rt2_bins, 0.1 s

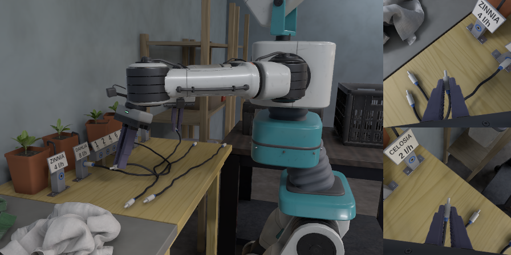R 502 -282 84, 18 -29 -94, -84 -53 0, 12. L 498 211 87, 19 26 -95, 85 -52 3, 12. Base. Camera 28 1024 413, 29 -93 -23, -95 -30 1

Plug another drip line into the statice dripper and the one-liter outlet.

0 135 134 131 128 128 143 255 135 116 130 127 127 113 255 128 128 128
